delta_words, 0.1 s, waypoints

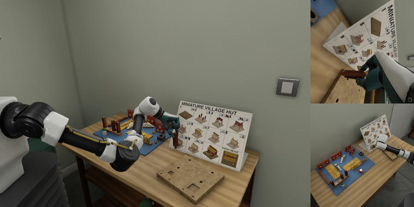R 84 513 937, 33 87 -37, 75 0 67, 7, tips 15 31 125, 15 61 126, 7 45 64, -10 41 58, -21 41 52. Base. Camera 665, -2 33 94, 100 5 0

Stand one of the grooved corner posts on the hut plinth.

R left 1 down 1 close 7t500508498i501492498m500499501r501500500l500500500 B484469500
